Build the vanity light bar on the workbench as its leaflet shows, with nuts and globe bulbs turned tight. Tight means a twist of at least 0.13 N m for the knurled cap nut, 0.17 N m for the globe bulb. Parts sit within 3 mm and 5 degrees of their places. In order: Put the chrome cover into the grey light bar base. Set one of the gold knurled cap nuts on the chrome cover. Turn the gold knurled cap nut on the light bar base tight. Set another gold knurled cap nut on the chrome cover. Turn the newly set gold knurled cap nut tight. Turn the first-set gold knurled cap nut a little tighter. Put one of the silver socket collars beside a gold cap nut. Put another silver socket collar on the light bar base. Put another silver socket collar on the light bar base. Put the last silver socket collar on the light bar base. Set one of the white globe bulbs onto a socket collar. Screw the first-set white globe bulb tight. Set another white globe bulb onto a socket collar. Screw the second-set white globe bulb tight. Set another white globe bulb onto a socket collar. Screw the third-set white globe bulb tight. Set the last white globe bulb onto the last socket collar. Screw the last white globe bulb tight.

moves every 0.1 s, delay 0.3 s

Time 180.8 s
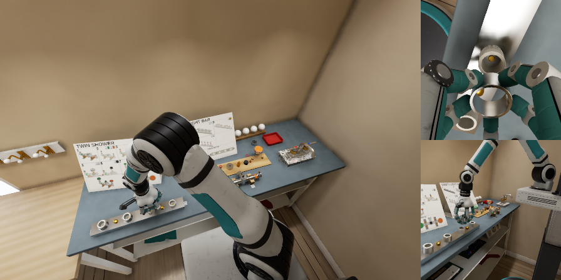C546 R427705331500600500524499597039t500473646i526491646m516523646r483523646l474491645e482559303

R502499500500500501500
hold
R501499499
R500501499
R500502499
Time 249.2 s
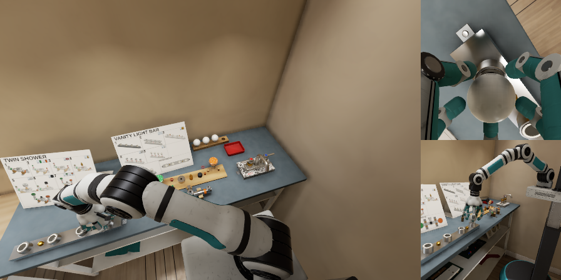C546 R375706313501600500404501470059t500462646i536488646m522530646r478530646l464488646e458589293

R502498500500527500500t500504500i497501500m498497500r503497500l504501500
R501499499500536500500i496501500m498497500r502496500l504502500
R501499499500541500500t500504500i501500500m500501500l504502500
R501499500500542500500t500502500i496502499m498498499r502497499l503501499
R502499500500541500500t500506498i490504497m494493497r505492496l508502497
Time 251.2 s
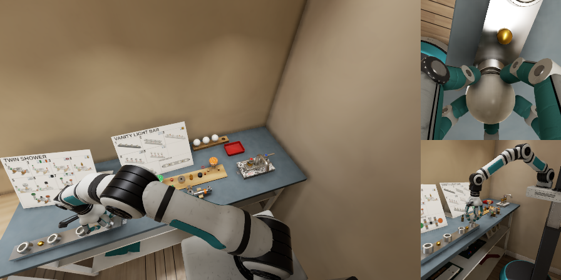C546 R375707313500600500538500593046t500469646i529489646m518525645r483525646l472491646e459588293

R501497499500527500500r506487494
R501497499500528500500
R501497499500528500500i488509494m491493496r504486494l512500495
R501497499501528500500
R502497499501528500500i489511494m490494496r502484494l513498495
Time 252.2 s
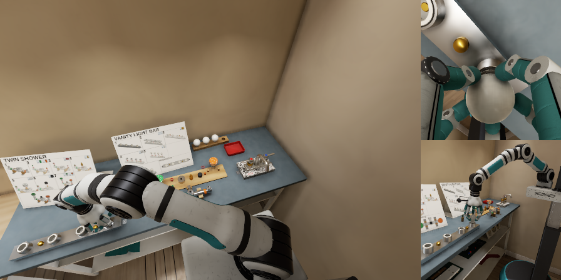C546 R375707313501600500597499524045t500469646i528486646m520523645r483526646l470495646e459588293

Ri488502495r508489495
Rt500506498i492501497m496495498r505493497l509499497
Rt500502499i498501499m499499499r501498499l502499499
R501498498t500499500i500501500m500501500r499500500l500499500
Ri501501500m500501500r499500500l500499500
Rt500499500i501500500m500501500r499500500l500499500
Rt500499500r499500500l499499500
Rt500496500i503499500m501503500r498502500l496498500
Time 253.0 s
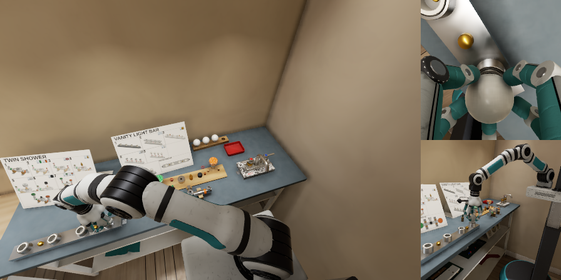C546 R375706313501600500593499537048t500467646i530494646m517526645r479525646l468492646e458589292

Rt500495500i507496500m504505500r497506500l495498500
Ri506495500m505505500r498506500l496498500
Rt500497500
Rr500502500l499499500
R502497500i500499500m501500500
R502492500m500500501
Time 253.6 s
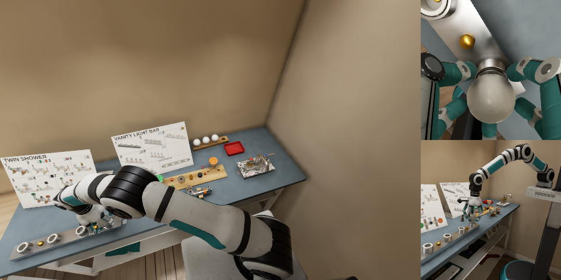C546 R375706313501600500593499537059t500462646i536491646m521531646r476530646l464489646e458589292

R501482500t500500501
R505472503
R517465512
R530467523
R541480532500498500500
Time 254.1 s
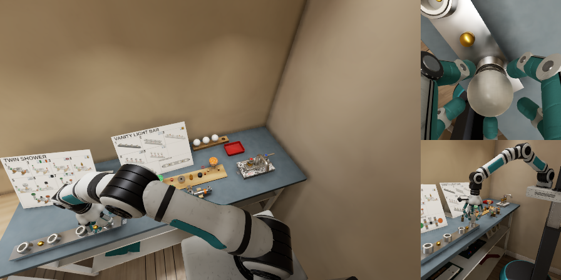C546 R375703313501600500593499537063t500461646i538488646m523532647r476532646l463489646e459586292

R547495538501494501500
R549501539502488501500
R549501539503483502500
R549500539503482502500
R550500539503482502500
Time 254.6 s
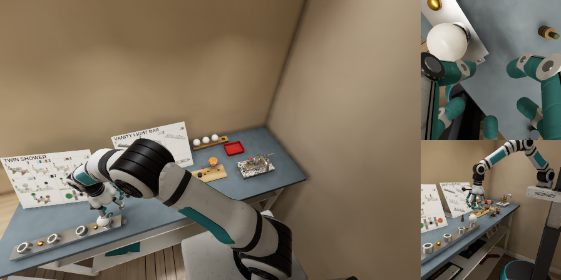C546 R391691327499600501591500541063t500461647i538488646m523532647r476532646l463488646e470570298

R550501539504482502500
R549501539504482501500
R549501540504482501500
R549501540504482501500
R549501540505482501500
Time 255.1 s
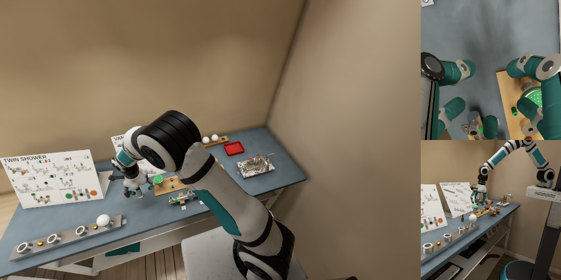C546 R417692349494600505573501569063t500461647i538488646m523532647r477532646l463488646e484560306

R548500540505482501500
R548500541505482500500
R547500542505482500500
R546501542505482500500
R546501543506482500500
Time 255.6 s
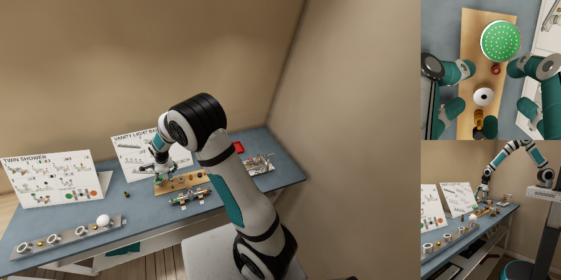C546 R443693372489599510545496589063t500461647i538488646m523532647r477532646l463488646e497556316

R545501544506482500500
R544501545506482500500
R543501545506482500500
R541500547506482500500
R540500548507482499500
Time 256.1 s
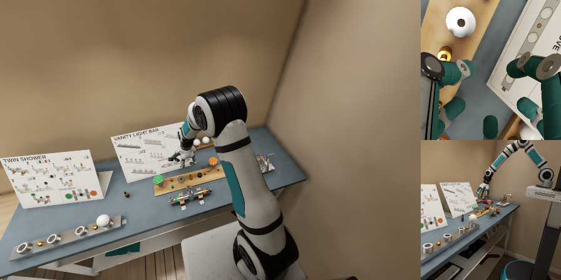C546 R467694396484598514513488598063t500461647i538488646m523532647r477532646l463488646e509557326

R538501549507482499500
R536501551507483499500
R535501552507483499500
R533500552507483499500
R532501550507483499500
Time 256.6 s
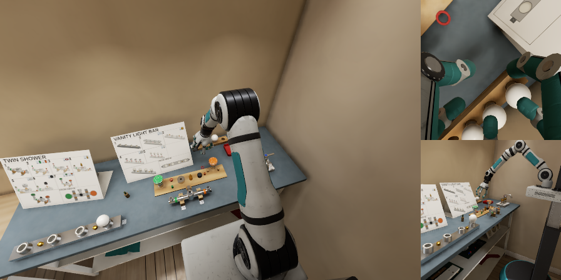C546 R488695422479596519480477595063t500461647i538488646m523532647r476532646l463488646e520565338

R529502545508483499500
R524504537508484499500
R517508526506489499500
R510511515504494499500
R504507505
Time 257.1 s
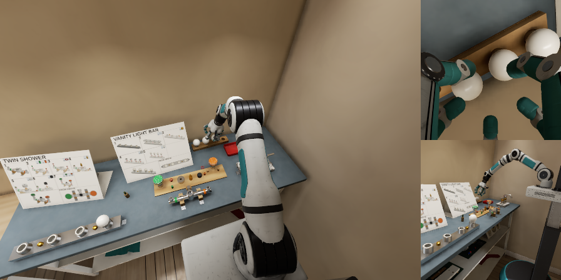C546 R505696450473594522450467580063t500461647i538488646m523532647r476532646l463488646e530582350

hold
hold
hold
hold
hold
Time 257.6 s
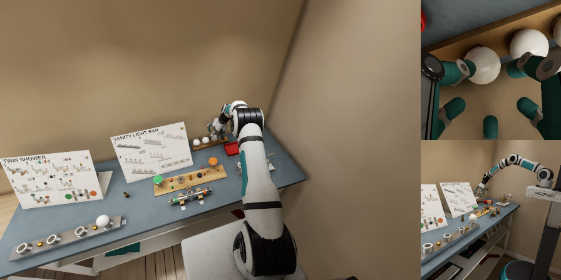C546 R510700458472593525441463572063t500461647i538488646m523532647r476532646l463488646e533590354

R500499499
hold
R500499499
hold
R500499499
hold
R500505499
R501514499
R501522500
R501525500
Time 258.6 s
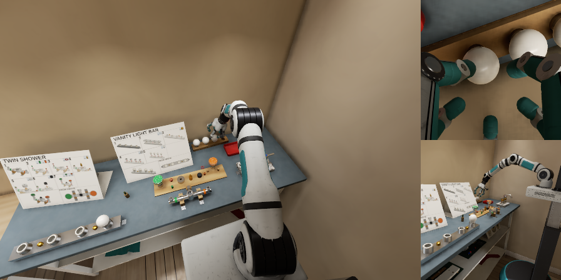C546 R510700458472593525441463572063t500461647i538488646m523532647r476532646l463488646e533590354

R500522499
R500516498
R500509498
hold
hold
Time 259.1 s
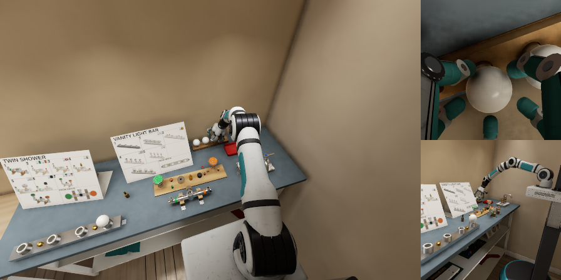C546 R510712458472593525441463572063t500461647i538488646m523532647r476532646l463488646e532598357

R501499499t500502500m500499500
Rt500505500i497501501m498496500r502497501l503501501
Rt500506500i493502501m497495500r504495501l507502501
Rt500506500r503496500l504501500
Rt500505500i494501500m497496500r504495500l506501500
Rt500501499i498500499r502498499l502500499
Rt500505498i493502497m496495498r505494498l508502498
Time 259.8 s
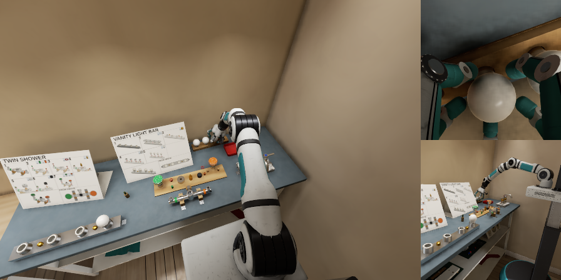C546 R510714458472593525441463572056t500465647i535489647m521529647r478530647l465489647e532600357

Rt500509496i488504495m493490495r507490495l512504495
Rt500511496i484505494m491487494r509487494l515505494
R500490499i485505494m491487494
R500479499r509489494
R499463496m492488494
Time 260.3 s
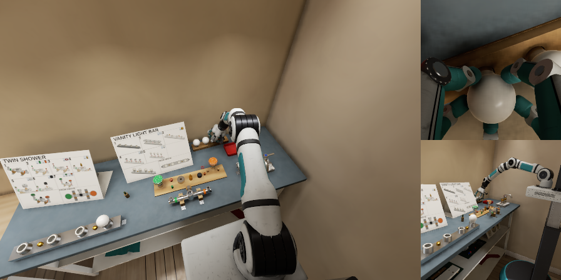C546 R510714458472593525441463572045t500470646i529490646m518526646r482524646l471490646e532600357

R496450492
R486453479500498500500
R475467462499496500500
R468482452499494500500
R465491449500492500500
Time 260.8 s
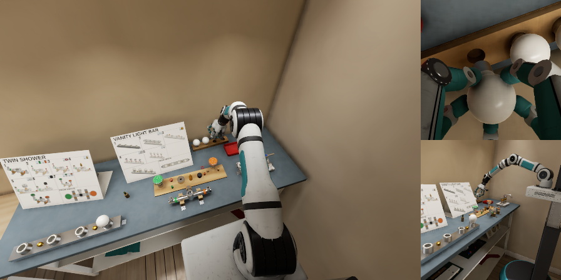C546 R509700457472593525441463572044t500471646i529491646m518525646r482524646l472490646e532588353

R465495448500491500500
R465495448499491500500
R465495448499490500500
R465496448500490501500
R466496448500491501500
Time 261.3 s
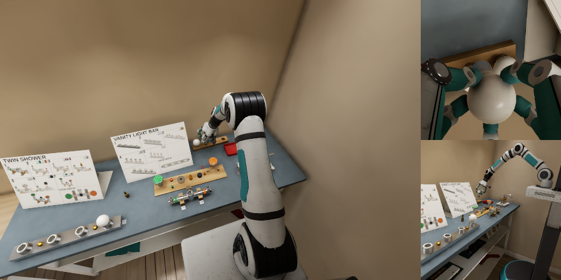C546 R492690433469593522433463564044t500471646i529491646m518525646r482524646l472491646e525567341

R466495448499491500500
R465495448499491500500
R465495448499491500500
R466495448499491500500
R466495448500491501500
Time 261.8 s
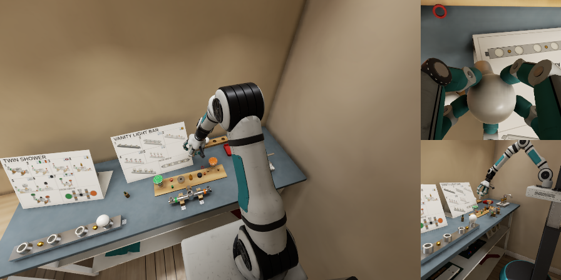C546 R472688404466593516423463552044t500471646i529491646m518525646r482524646l472491646e518556328

R466495448500491501500
R466495448499491500500
R466495448499491500500
R466496448499491501500
R465495448500490501500
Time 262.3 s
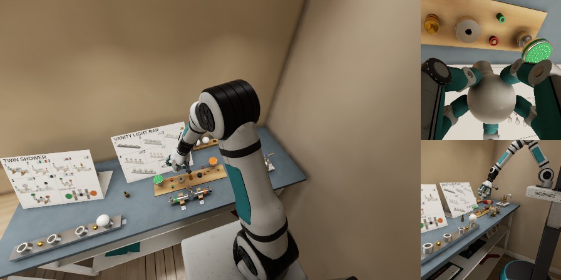C546 R453686376464593510415463538044t500471646i529491646m518525646r482524646l472491646e511549315

R466495448500490500500
R466494448499491500500
R466495449499491501500
R468496452500491501500
R472496457500491501500m493488494l513505494
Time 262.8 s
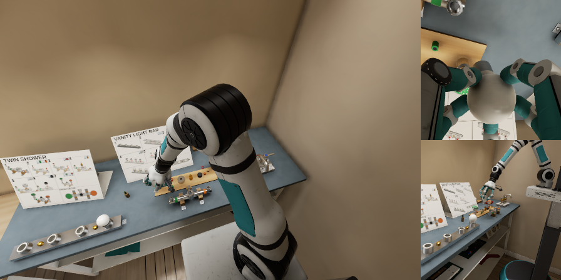C546 R433684348463593504410463523044t500471646i529491646m518525646r482524646l472491646e504545303

R478496466499492500500
R484496475499495500500
R491497485499497501500
R497498494
hold
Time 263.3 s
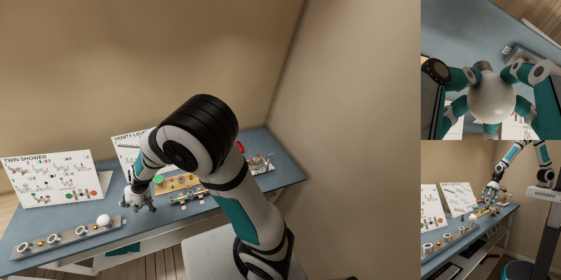C546 R417682323463593498407463508044t500471646i529490646m518525646r483524646l472491646e498545294

hold
hold
hold
R502499499
R503499500
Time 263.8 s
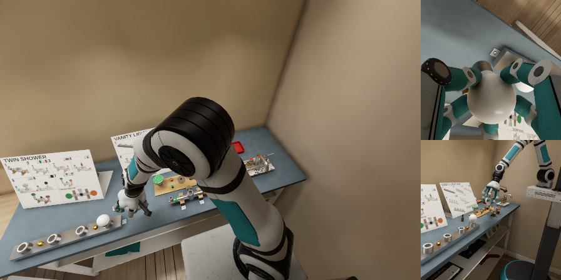C546 R414681320463593496407463506044t500471646i529490646m518525646r483524646l472491646e497545293

Rt500510496i486506493
hold
hold
B500501500
B501507500
B502516500
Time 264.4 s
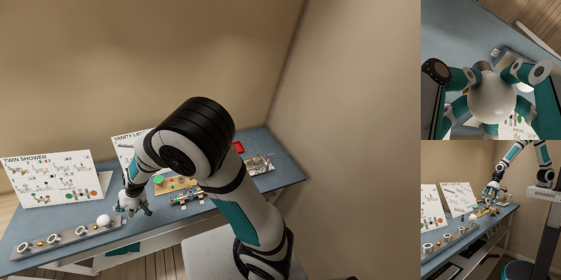C546 R415681320462593496407463506044t500471646i529491646m518525646r483524646l472491646e497545293

B502526500
B503536500
B504544500
B505550500
B505554500
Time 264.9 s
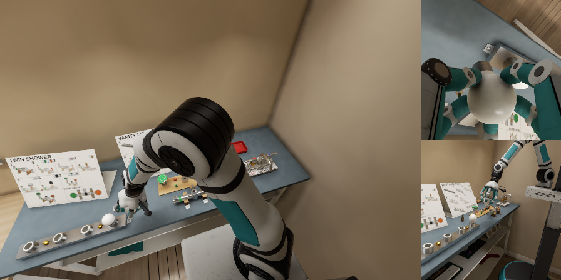C546 R414681319462593496407463506044t500471646i529491646m518525646r483524646l472491646e498545293

B505557500
B505558500
B505557500
B505553500
B505548500
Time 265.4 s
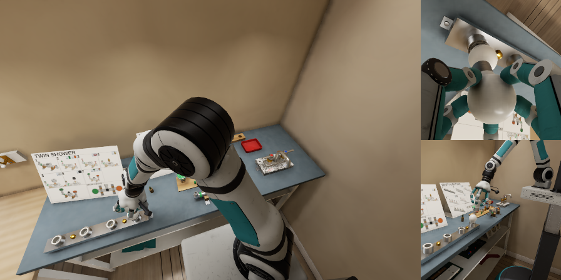C546 R414682320463593496407463506044t500471646i529491646m518525646r483524646l472491646e500545294

B504542500
B503535500
R502499499 B502526500
B501516500
hold
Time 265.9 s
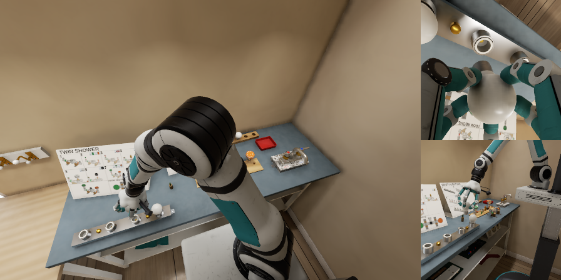C546 R415681320463593496407463506044t500471646i529491646m518525646r483524646l472491646e500545293

hold
Ri486507494r508489494l514504494
hold
hold
hold
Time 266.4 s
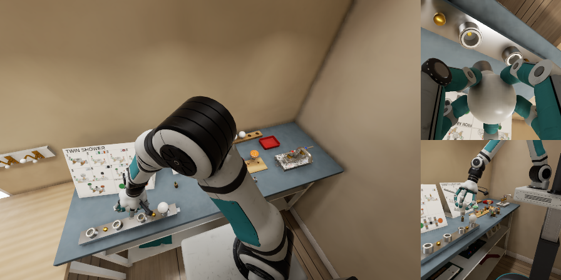C546 R415681320462593496407463506044t500471646i529491646m518525646r483524646l472491646e497545293

hold
hold
R502507500
R502515499
R502520500
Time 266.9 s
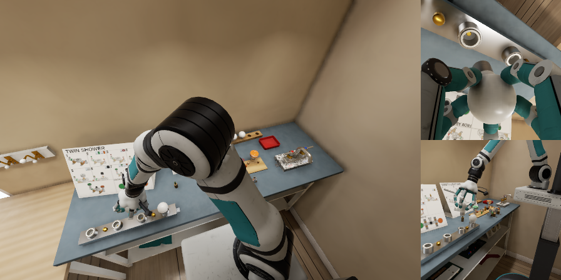C546 R415682320463593496407463506044t500471646i529491646m518525646r483524646l472491646e497545293

R502522500501500500500
R503523500
R503522499
R502518500
R502514500
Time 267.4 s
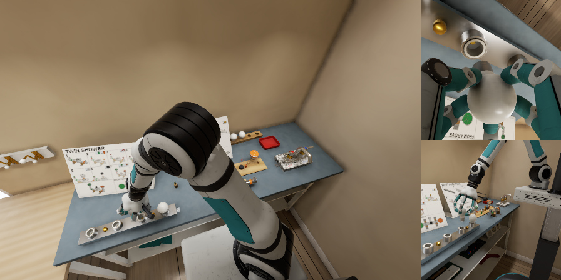C546 R415691320463593496407463506044t500471646i529491646m518525646r483524646l472491646e492549295

R502507499
hold
hold
hold
hold
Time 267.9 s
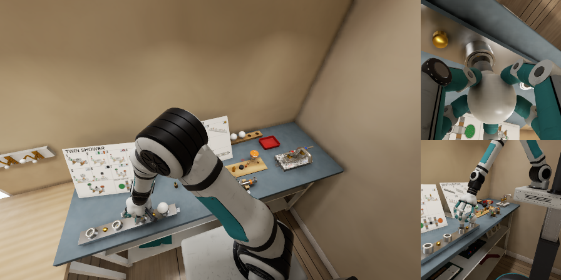C546 R415699320463593496407463506044t500471646i529491646m518525646r483524646l472491646e487554298

R501499500
R501500500
R501502499
R501503499
R501504499
R501505499
R501505499
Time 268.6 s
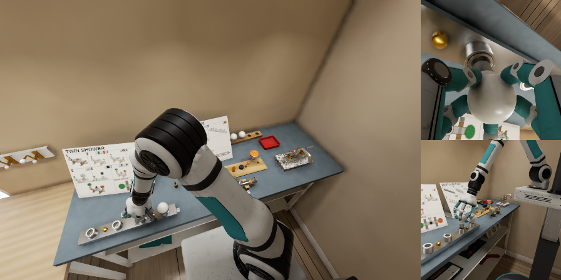C546 R415700320463593497407463506044t500471646i529491646m518525646r483524646l472491646e486554298

R501504499
R502504499
R502504499
R502505500
R502504500
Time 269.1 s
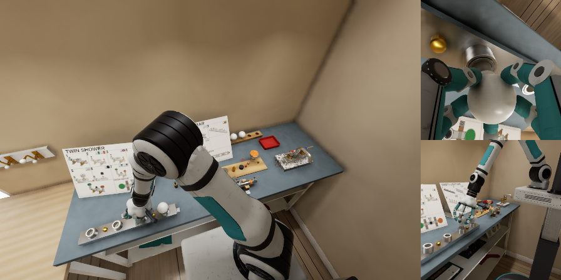C546 R415703320463593497407463506044t500471646i529491646m518525646r483524646l472491646e484556299

R501499499
Ri485505494l513505495
hold
hold
hold
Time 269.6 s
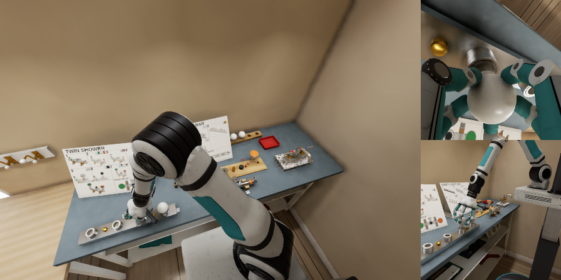C546 R415704320463593497407463506044t500471646i529491646m518525646r482524645l472491646e483557300

hold
R501499499500499500500t500507497i489504496m495491497r506493497l509503496
R501499499501498500500t500502499i497501499m498497499r502498499l503501499
R501499499502495499500t500499500i501500500m500501500r500501500l499500500
R501500499503491499500
R501500499507483498500i501500500m501501500r500501500
R501499500510475497500t500499500r500501500l499500500
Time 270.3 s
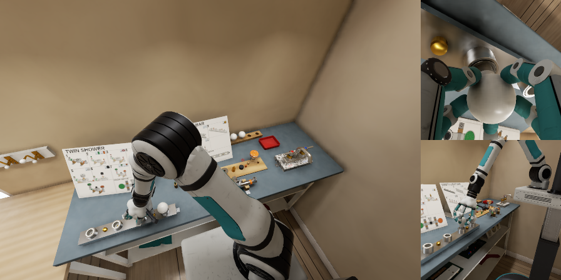C546 R415704320463593497407463503046t500470646i529490646m518526646r482524646l471490646e483557300

R501498499512467496500t500497500i503499500m503502500r499503500l497499500
R501499499513462495500t500493500i505498500m504504500r497505500l494499500
R501499499513460495500t500493500i505498500r497505500l495499500
R501499499512459495500t500496500m501502500r498503500
R501499499511459495500
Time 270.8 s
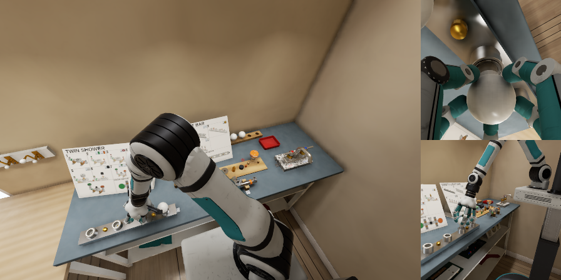C546 R415704320470595497415471457052t500467646i532490646m520528646r481527646l468489646e483557299

R500499500510459495500t500501500r500500501
R501499499509459494500
R501499499508459494500
R501499499507459495500
R501499500506459495500
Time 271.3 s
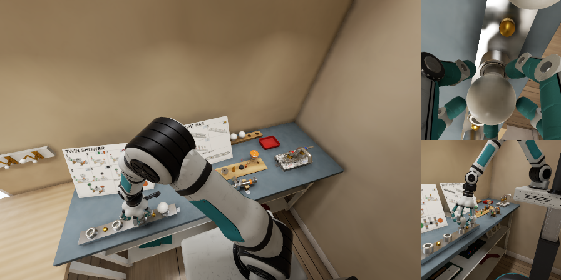C546 R415704320481598498470492405060t500462646i536488647m522531646r478531646l464488646e481559298

R500499500505459494500
R500499499504459494500
R500499499502458494500
R501498499501461495500
R501498499501476497500
